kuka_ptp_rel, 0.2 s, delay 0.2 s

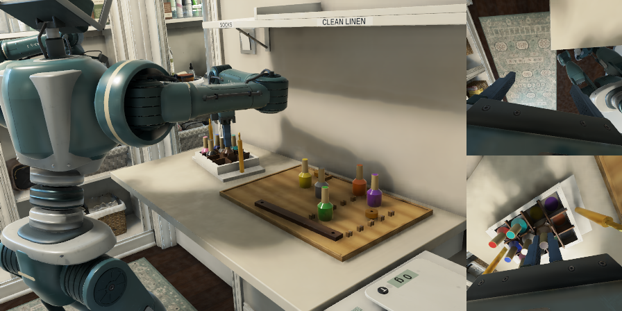R joints 84 31 -85 91 -95 92 108, 493 -118 86, 1 1 -100, -74 -67 -1, 15. L joints 145 74 -119 133 -63 98 -162, 290 282 231, 0 0 -100, -64 -77 0, 110. Torso joints 404. Base. Camera -594 -876 483, 78 53 -32, 54 -84 -8

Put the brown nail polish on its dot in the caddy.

R: PTP_REL {A1 0.14, A2 -0.01, A3 0.08, A4 0.03, A5 0.13, A6 0.15, A7 0.03}
R: GRIP(0.0)
